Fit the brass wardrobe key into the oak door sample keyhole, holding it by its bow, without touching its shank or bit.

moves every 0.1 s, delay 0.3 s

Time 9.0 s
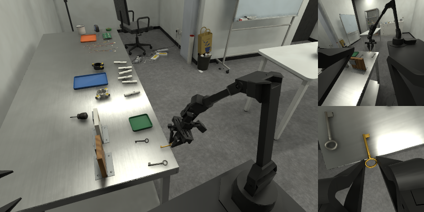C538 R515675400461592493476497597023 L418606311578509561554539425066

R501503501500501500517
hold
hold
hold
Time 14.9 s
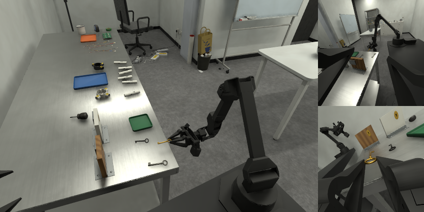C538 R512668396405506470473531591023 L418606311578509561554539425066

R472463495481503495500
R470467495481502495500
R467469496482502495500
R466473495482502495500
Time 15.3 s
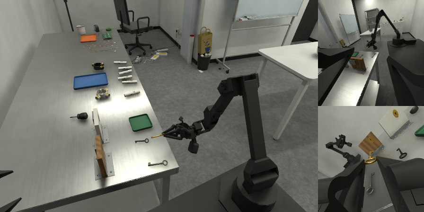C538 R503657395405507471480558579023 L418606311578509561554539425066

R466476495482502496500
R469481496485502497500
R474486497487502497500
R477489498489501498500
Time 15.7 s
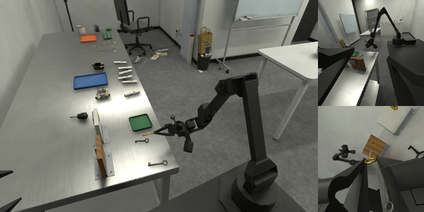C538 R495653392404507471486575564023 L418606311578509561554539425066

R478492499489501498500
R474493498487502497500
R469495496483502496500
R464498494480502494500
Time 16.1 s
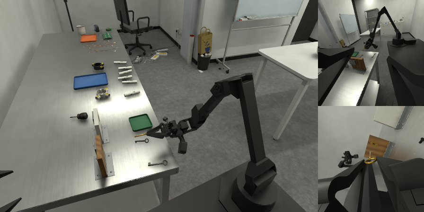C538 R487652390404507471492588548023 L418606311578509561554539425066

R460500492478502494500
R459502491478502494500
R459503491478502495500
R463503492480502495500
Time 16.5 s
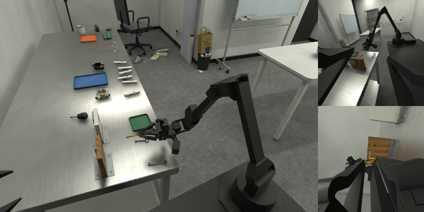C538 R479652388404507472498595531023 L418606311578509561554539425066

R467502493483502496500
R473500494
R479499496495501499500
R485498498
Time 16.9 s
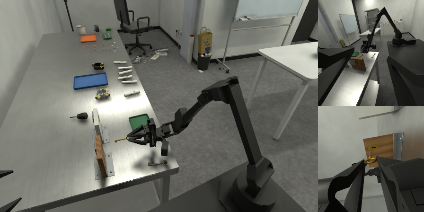C538 R468654385404508472506600507023 L418606311578509561554539425066

R490496500499500501500
hold
hold
hold
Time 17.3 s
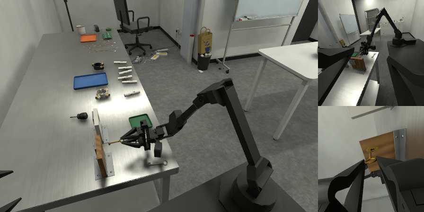C538 R462655383404508472509600500023 L418606311578509561554539425066

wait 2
R493496500501500502500
R489497498501500503500
R486498497
R485498497
R487497499
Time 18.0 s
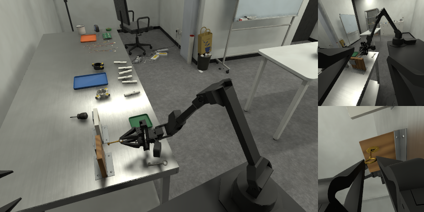C538 R461655383404508472508600499023 L418606311578509561554539425066

hold
R493495501500500501500
R495495502
hold
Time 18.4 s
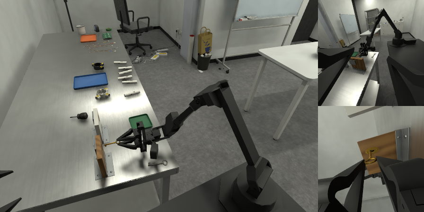C538 R458656382404507472507600499023 L418606311578509561554539425066

hold
hold
R497496500501500501500
R496496500
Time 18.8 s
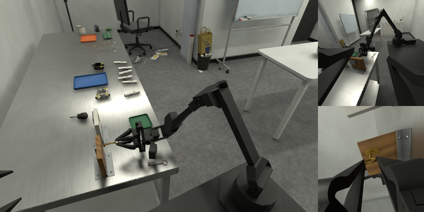C538 R457656382404507472507600499023 L418606311578509561554539425066

R495497499
R493497499
R491496499
R490495499
R490495500
R490496499
hold
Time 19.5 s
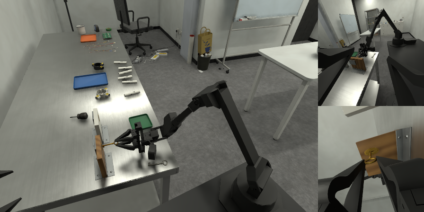C538 R456656381404507472508600499023 L418606311578509561554539425066

hold
hold
hold
hold
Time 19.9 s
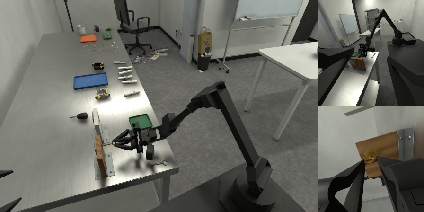C538 R454656381404507472507600499023 L418606311578509561554539425066

R495496500
R494496499
R492496498
R490496498
R489496497
R488496497
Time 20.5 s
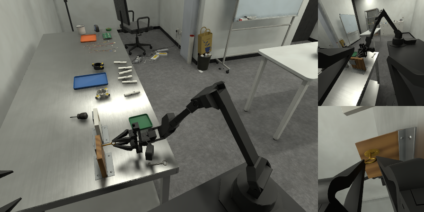C538 R454656380404507472507600499023 L418606311578509561554539425066

R489496498
R489496498
R491496498
hold
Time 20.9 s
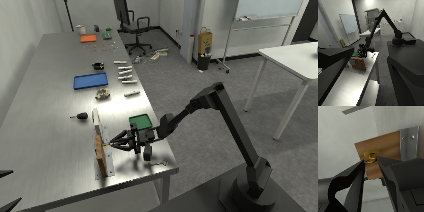C538 R452656380404507472507600499023 L418606311578509561554539425066

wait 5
R496488499501500503500
R497483500502500504521
R498481500
R500481500503499504500
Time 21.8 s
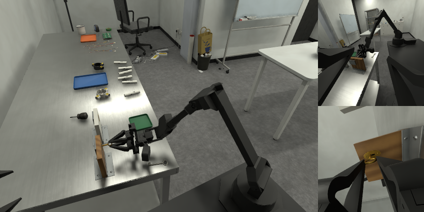C538 R451656379404507472507600499023 L418606311578509561554539425066

R503481501
R507481503
R514481506
R521478508
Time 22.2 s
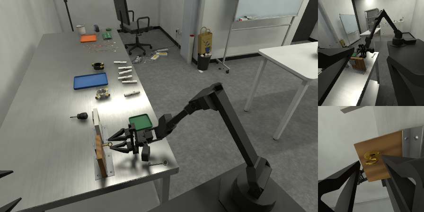C538 R450656379404507472507600500044 L418606311578509561554539425066

R531473511
R539468514
R543461516503501504500
R543456516
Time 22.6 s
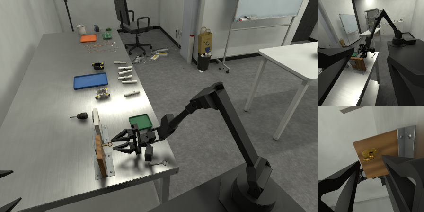C538 R455657380404507471508600499044 L418606311578509561554539425066

R537452514
R529452511
R519457508502500503500
R511463505
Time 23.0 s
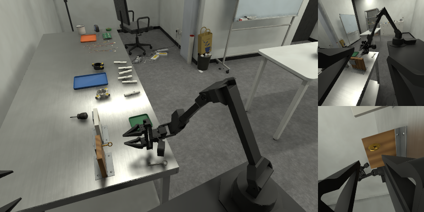C538 R468651384404507472507600500044 L418606311578509561554539425066

R506470503
R503476502503501503500
hold
R501482502
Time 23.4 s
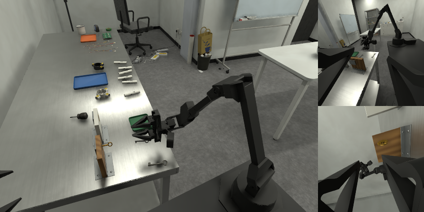C538 R474643387404507472507600499044 L418606311578509561554539425066

hold
hold
hold
hold
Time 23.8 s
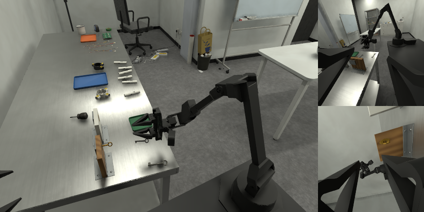C538 R475641387404506472507600499044 L418606311578509561554539425066

hold
hold
hold
hold
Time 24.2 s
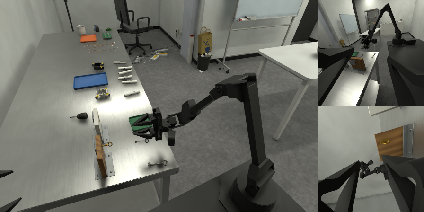C538 R475641387404506472507600499044 L418606311578509561554539425066

hold
hold
hold
hold
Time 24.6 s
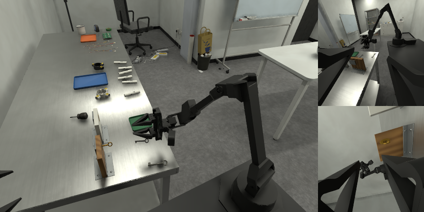C538 R475641387404506472507600499044 L418606311578509561554539425066

done
